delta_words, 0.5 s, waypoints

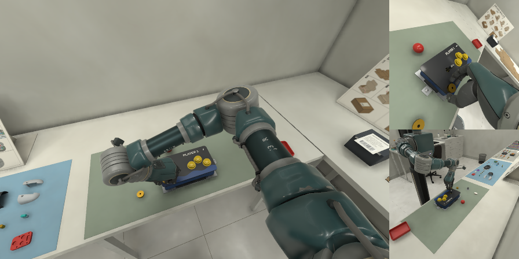R -102 539 282, 0 100 0, 84 -1 54, 29, tips 14 25 124, 24 69 126, 6 69 125, -10 39 64, -21 39 57. Base. Head -20 46. Camera 604, 0 72 70, 100 0 0

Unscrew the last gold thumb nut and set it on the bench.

R up 1 tipaway 1 cw 69 open 1t500500500i500500500m500499500r500500501l500500502 B500500500
